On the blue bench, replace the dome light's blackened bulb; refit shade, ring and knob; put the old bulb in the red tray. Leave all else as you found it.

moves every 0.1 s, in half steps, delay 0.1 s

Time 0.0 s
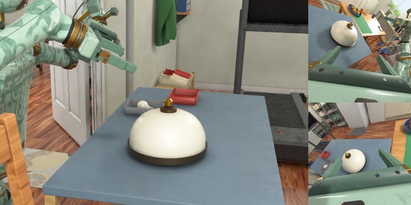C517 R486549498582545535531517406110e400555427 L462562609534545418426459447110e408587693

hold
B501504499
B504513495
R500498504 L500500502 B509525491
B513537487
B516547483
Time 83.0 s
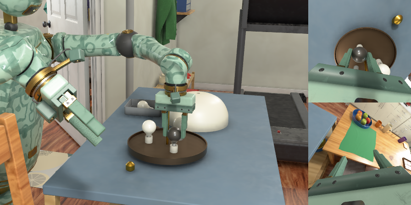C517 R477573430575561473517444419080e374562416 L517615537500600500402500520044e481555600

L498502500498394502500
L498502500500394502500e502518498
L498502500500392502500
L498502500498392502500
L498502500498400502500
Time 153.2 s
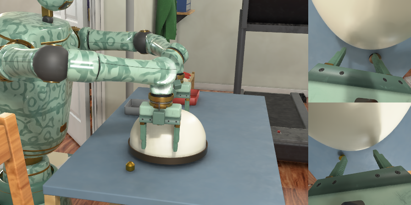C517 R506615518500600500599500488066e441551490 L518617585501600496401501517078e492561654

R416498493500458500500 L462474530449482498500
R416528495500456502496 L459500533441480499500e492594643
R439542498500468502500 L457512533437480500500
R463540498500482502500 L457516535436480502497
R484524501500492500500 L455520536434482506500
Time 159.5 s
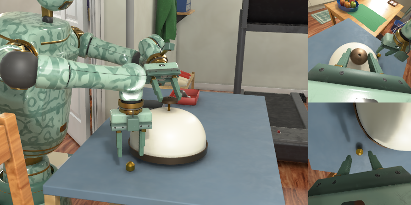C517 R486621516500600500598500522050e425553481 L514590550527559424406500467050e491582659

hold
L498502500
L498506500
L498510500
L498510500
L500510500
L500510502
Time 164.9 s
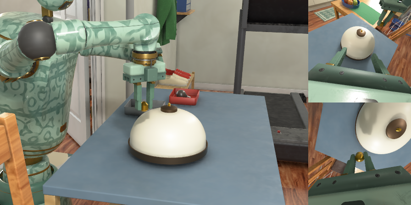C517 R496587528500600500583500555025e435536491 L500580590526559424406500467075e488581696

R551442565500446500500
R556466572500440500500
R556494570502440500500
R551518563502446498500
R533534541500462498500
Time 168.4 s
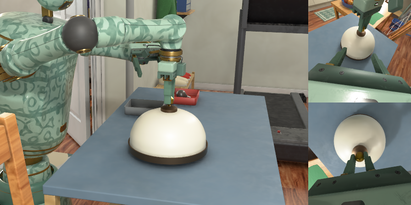C517 R514592551500600500530500595025e455536510 L500580590526559424406500467075e488581696

R498498500
hold
hold
hold
hold
hold
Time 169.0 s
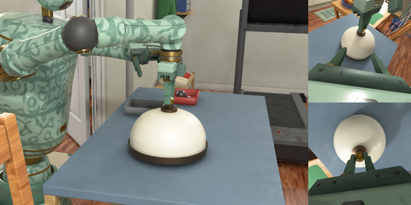C517 R514592551500600500530500595025e455536510 L500580590526559424406500467075e488581696

R500498500500522500500
R500500500500550500500
R498502500500578500500
R498502500500600500500
R498502500500610500500
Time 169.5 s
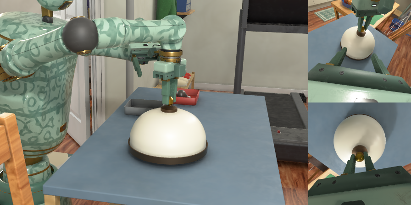C517 R514592551500600500567500574025e455537510 L500580590526559424406500467075e488581696

R498502500500612500500
R498502500500614500500
R498502500500608500500
R498502500500582500500
R498498500500466500500
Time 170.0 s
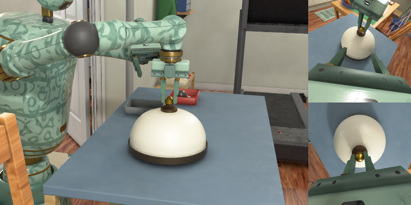C517 R514592551500600500599500483025e456539510 L500580590526559424406500467075e488581696

hold
R498498500500472500500
hold
hold
R498500500500520500504
R498500500500546500500
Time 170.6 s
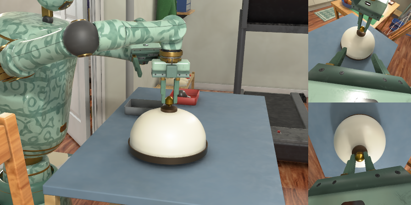C517 R514592551500600500600500506025e456538510 L500580590526559424406500467075e488581696

R498502500500572500500
R498502500500590500500
R498504500500600500500
R498504500500602500500
R498504500500602500500
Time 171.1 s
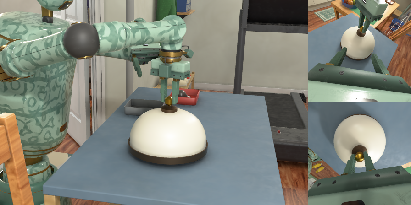C517 R514592551500600500582500442025e456540509 L500580590526559424406500467075e488581696

R498504500500598500500
R498504500500574500500
R498504500500548502500
R498504500500536502500
R498504500500534500500
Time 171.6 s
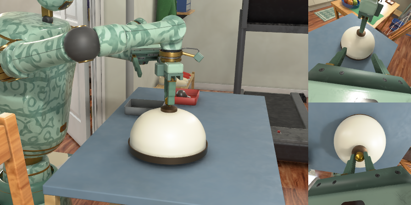C517 R514592551500600500521500402025e456542509 L500580590526559424406500467075e488581696

R498504500500534500500
R498504500500534500500
R498504500500534500500
R498504500500534502500
R498504502500534502500
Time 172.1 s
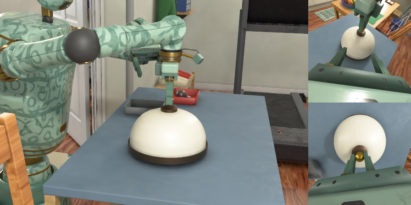C517 R514592551501600500489500401025e457543508 L500580590526559424406500467075e488581696

R498504502500532500500
R498504502500532500500
R498504500500538500500
R498504502500562500500
R498504502500586502500
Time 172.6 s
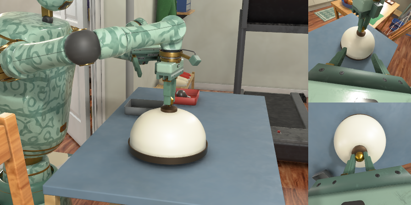C517 R514592551501600500458501409025e457544508 L500580590526559424406500467075e488581696

R498504502500598502500
R498504502500602502500
R498504502500602500500
R498504502500598500500
R498504502500582502500e504520499
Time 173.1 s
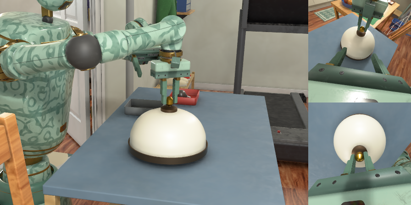C517 R514592551501600500403501475025e457547508 L500580590526559424406500467075e488581696

R498504502500560502500
R498504502500532500500
hold
hold
R500498500500500500500
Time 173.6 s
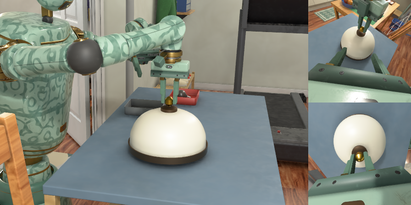C517 R514592551501600500402501520025e458549508 L500580590526559424406500467075e488581696

hold
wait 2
R498500502500476500511
R498502502500448500500
R498502502500420500500
R500500500500400500500
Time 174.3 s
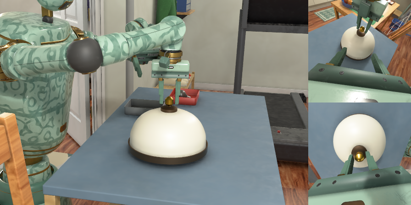C517 R514593551500600500400500495036e458549508 L500580590526559424406500467075e488581696

R498498500500390500500
R498496500502388500500
R500496500502388500500
R500498500500388500500
R498498500500386500500
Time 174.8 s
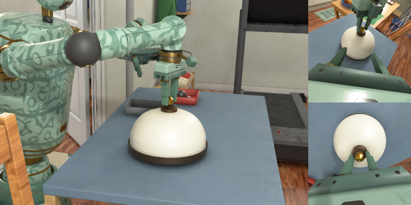C517 R514592551500600501452501412036e457545508 L500580590526559424406500467075e488581696

R498498500500392500500
R498498500500418500500
R500498500500446500500
R500500500500460500500
R498500500502464500500
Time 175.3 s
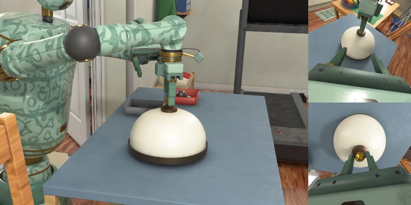C517 R514592551500600500526500403036e457541509 L500580590526559424406500467075e488581696

R498498500502464500500
R498498500500464500500
R500498500500464498500
R500498500500464498500
R498498500500462500500
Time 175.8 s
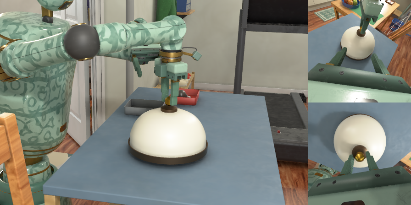C517 R514592551501600500557500418036e456541509 L500580590526559424406500467075e488581696

R498500500500462500500
R498500500500464500500
R498498500500458500500
R500498500500432500500
R500500500500404500500
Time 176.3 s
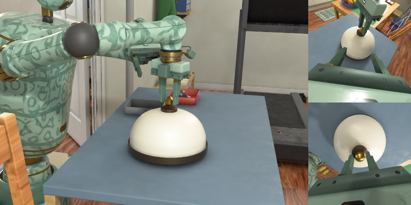C517 R514592551500600500584500446036e456539509 L500580590526559424406500467075e488581696

R498500500500392500500
R498498500500388500500
R498498500500386500500
R500498500500386500500
R500498500500388500500
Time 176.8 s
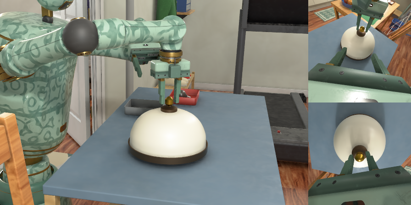C517 R514592551500600500590500543036e455537510 L500580590526559424406500467075e488581696

R498498500500392500500
R498498500500410500500
R498500500500440500483
R500500500500490500500
R498500500500536500500
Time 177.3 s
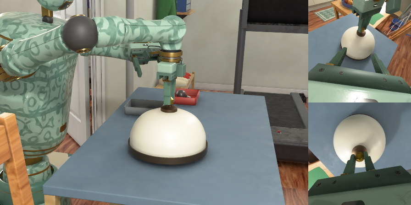C517 R514592551501600500535500594025e455536510 L500580590526559424406500467075e488581696

R498500500500576500500
R498500500500600500493
R498502500500610500504
R498502500500614500500
R498504500500614500500
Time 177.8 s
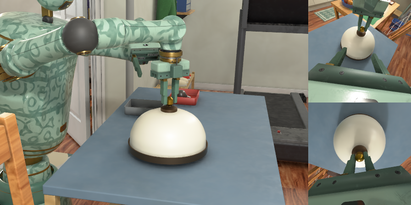C517 R514592551501600500592499540025e455537510 L500580590526559424406500467075e488581696

R498504500500612500500
R498504500500612500500
R498504500500614500500
R498504500500614500500
R498504500500608500500
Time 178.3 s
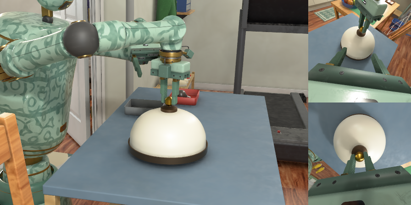C517 R514592551501600500580500440025e456539509 L500580590526559424406500467075e488581696

R498504500500582500500
R498504500500554500500
R498504500500540500500
R498504500500536500500
R498504500500536500500
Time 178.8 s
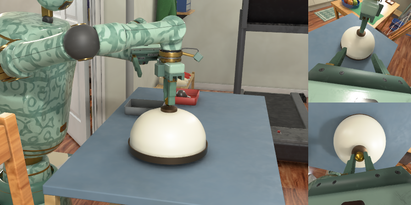C517 R514592551501600500531500405025e456541509 L500580590526559424406500467075e488581696

R498504500500536500500
R498504500500538502500
R498504500500538502500
R498504502500536500500
R498504502500536500500e504512499
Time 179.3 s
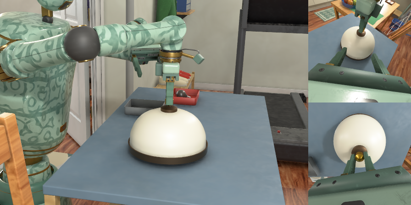C517 R514592551500600500496500400025e456542509 L500580590526559424406500467075e488581696

R498504500500536500500
R498504500500542500500
R498504500500568500500
R498504502500596500500
R498504502500610500500
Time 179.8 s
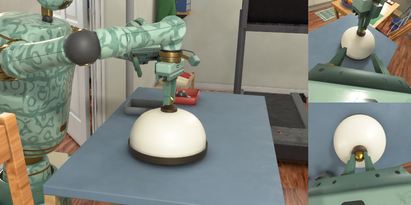C517 R514592551501600500449500414025e457544508 L500580590526559424406500467075e488580696

R498504502500612500500
R498504502500612502500
R498504502500608502500
R498504502500590500500
R498504502500566500500
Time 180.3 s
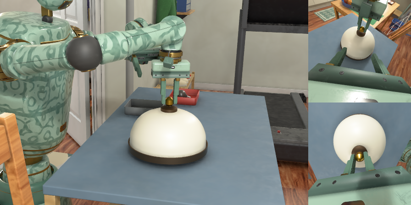C517 R514592551500600500400500498025e458547508 L500580590526559424406500467075e488580696

R498504502500536500500
hold
hold
R500498500500500500500
hold
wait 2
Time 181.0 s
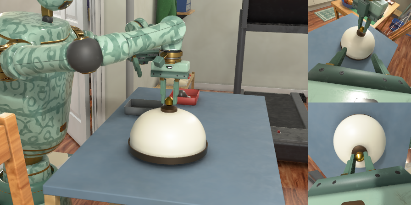C517 R514593551500600500402500521025e458549508 L500580590526559424406500467075e488580696

R498502502500474500511
R498502502502448500500
R498502502500420500500
R500498500500400500500
R498496500500390500500
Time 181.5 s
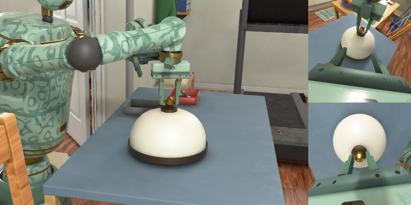C517 R514593552500600500403500476036e458547508 L500580590526559424406500467075e488580696

R498498500500386500500
R498498500500386500500
R500498500502388500500
R500496500502388500500
R500498498500392500500
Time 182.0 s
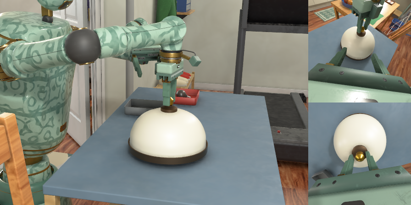C517 R514593552500600500471500404036e457543509 L500580590526559424406500467075e488580696

R498498500500418500500
R498498500500446500500
R498498500500460500500
R500500500500464500500
R500500500500464500500
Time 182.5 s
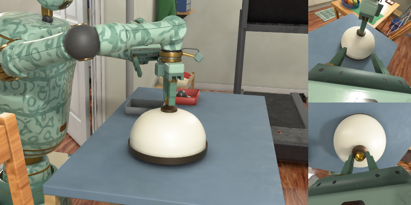C517 R514592551500600500533500405036e456541509 L500580590526559424406500467075e488580696

R498500500500464500500
R498498500500464498500
R498498500502462498500
R498498500502462500500
R500498500500464500500
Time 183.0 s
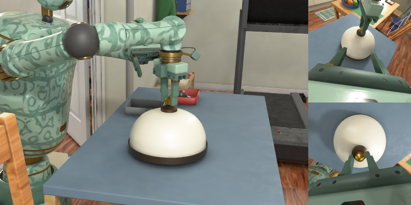C517 R514593551501600500563500422036e456540509 L500580590526559424406500467075e488580696

R500498500500464500500
R498500500500458500500
R498500500500432500500
R498498500500404500500
R500498500500390500500
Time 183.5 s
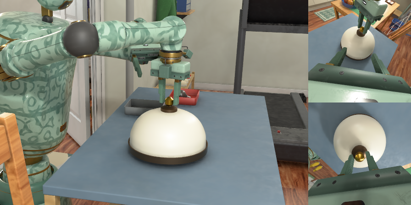C517 R514593551500600500593500462036e456539509 L500580590526559424406500467075e488580696

R500498500500388500500
R498498500500388500500
R498500500500388500500
R498500500500388500500
R500498500500390500500
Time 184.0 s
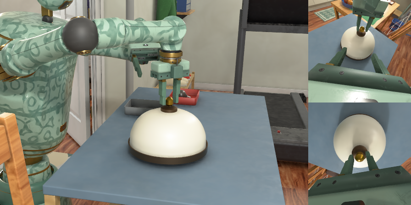C517 R514593551500600500580500561036e455537510 L500580590526559424406500467075e488580696

R500498500500410500500
R498498500500440500483
R498498500500488500500
R498500500500536500500
R498500500500576500500
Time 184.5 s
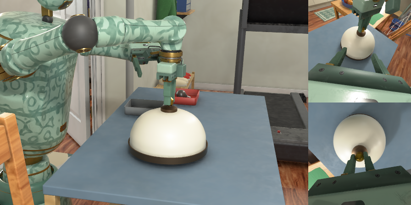C517 R514592551500600500541500591025e455535511 L500580590526559424406500467075e488580696

R498502500500602500500
R498502500500612500494
R498504500500612500500
R498504500500612500500
R498504500500612500500
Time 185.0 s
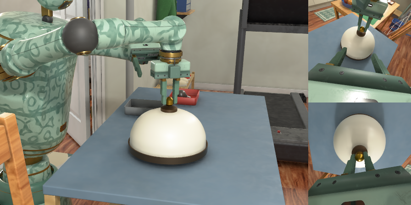C517 R514593551501600500598499520024e455537510 L500580590526559424406500467075e488580696

R498504502500614500500
R498504502500614500500
R498504502500612500500
R498504500500606500500
R498504500500582500500
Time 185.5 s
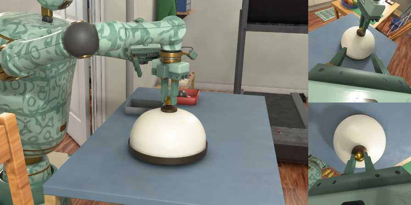C517 R514593551501600500567500425024e456539509 L500580590526559424406500467075e488580696

R498504500500554500500
R498504502500540500500
R498504502500538502500
R498504502500538502500
R498504500500536500500
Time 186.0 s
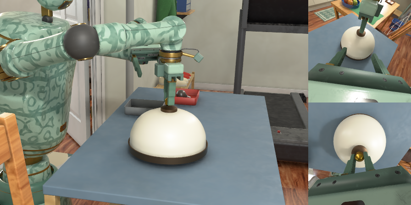C517 R514593551500600500524500403024e456540509 L500580590526559424406500467075e488580696

R498504500500536500500
R498504500500536500500
R498504502500536500500
R498504502500538500500
R498504502500538500500
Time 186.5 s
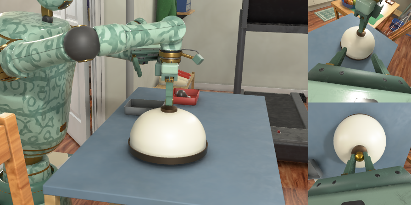C517 R514593551501600500489500401024e456541509 L500580590526559424406500467075e488580696

R498504500500542502500
R498504500500566502500
R498504500500590500500
R498504502500578500500
R498504502500554500500e504518497
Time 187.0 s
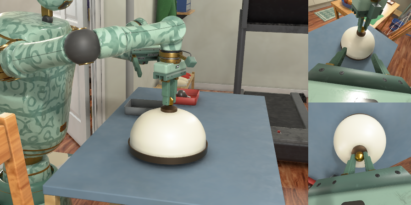C517 R514593551501600500436501424024e457543508 L500580590526559424406500467075e488580696

R498504502500540500500
R498504500500538502500
R498504500500536502500
R498504500500542500500
R498504502500568500500
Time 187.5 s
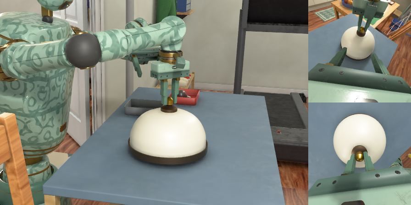C517 R514593551501600500412501453024e457546508 L500580590526559424406500467075e488580696

R498504502500592502500
R498504502500586502500
R498504502500564500500
R498504500500534500500
R498504500500512502500
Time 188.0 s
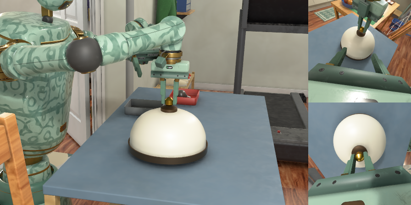C517 R514593551501600500402501518024e458548508 L500580590526559424406500467075e488580696

hold
hold
R500500500500500500500
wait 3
R498502500500474500511
R498504500500448500500
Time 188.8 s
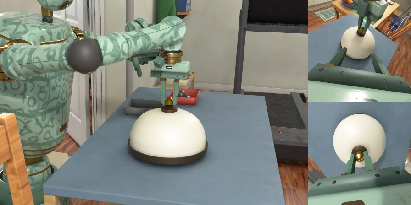C517 R514593551501600500402501519024e458549508 L500580590526559424406500467075e488580696

R498502500500420500500
R500498500500400500500
R498496502500390500500
R498496502500388500500
R500496500500386500500
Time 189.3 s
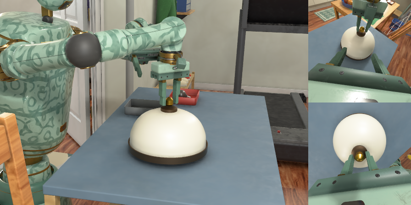C517 R514593552500600500421500439035e457546508 L500580590526559424406500467075e488580696

R500498498500386500500
R498498500502388500500
R498498500502394500500
R500498500500418498500
R500498500500446498500
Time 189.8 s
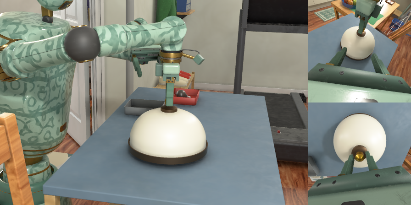C517 R514593551500600500509500400035e456542509 L500580590526559424406500467075e488580696

R498500500500460500500
R498500500500464500500
R498498500500464500500
R498498500500462500500
R500498500500462500500
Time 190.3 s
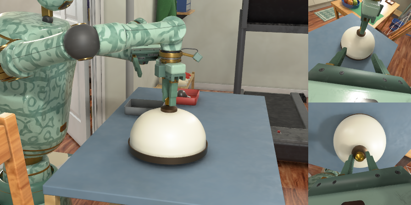C517 R514593551500600500545500411035e456540509 L500580590526559424406500467075e488580696

R500498500500464500500
R498498500500464500500
R498500500500464500500
R498500500500464500500
R500500500500458500500
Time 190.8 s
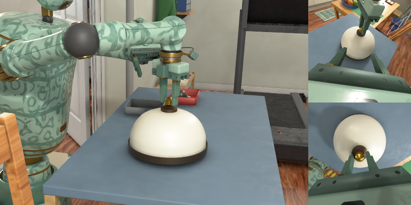C517 R514593551500600500573500432035e456539509 L500580590526559424406500467075e488580696

R498498500500432500500
R498498500500404500500
R498498500500390500500
R500498500500388500500
R500500500500388500500
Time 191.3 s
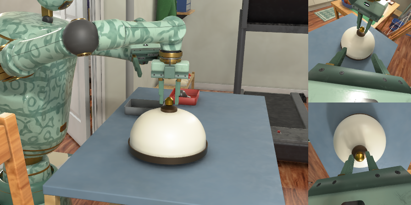C517 R514593551500600500600500503035e456538510 L500580590526559424406500467075e488580696

R498500500500388500500
R498498500500386502500
R500498500500390500500
R500498500500412500500
R498498500500440500484
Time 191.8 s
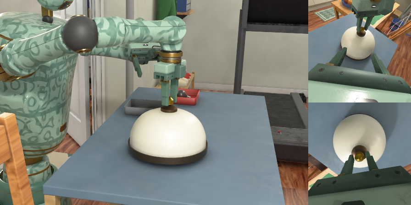C517 R514593551501600500550500586035e455536510 L500580590526559424406500467075e488580696

R498498500500488500500
R498500500500536500500
R498500500500576500500
R498502500500600500493
R498502500500612500504
